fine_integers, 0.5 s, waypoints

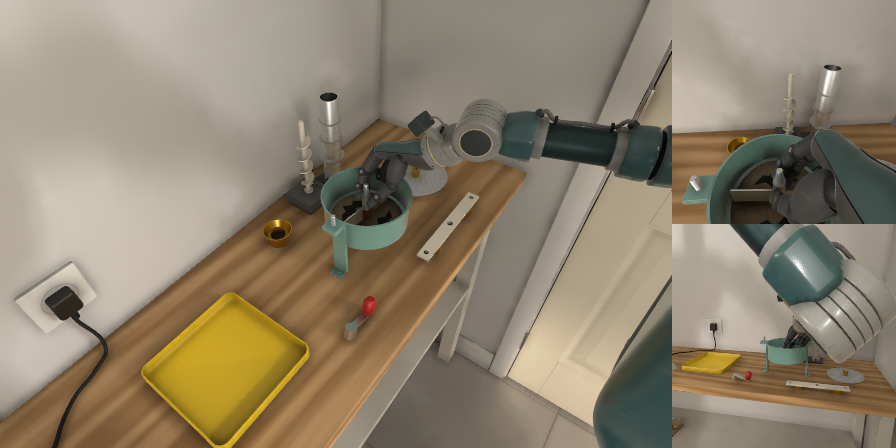R 518 -201 123, 14 55 -82, 97 -24 1, 9, tips 16 35 124, 24 59 125, 6 58 125, -10 41 63, -21 39 57. Base. Camera 122 220 640, 53 -46 -71, -69 -73 -4
51752,-20140,12302,-21169,-16695,-6745,887,1552,3463,12394,2428,5872,12543,608,5827,12479,-957,4050,6337,-2088,3913,5727,0,0,0

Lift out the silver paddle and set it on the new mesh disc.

51761,-20268,18341,-21300,-16566,-6787,0,1636,4688,12004,2287,5170,12333,595,5328,12265,-997,4039,5826,-2048,3920,5284,-3,-2,-3
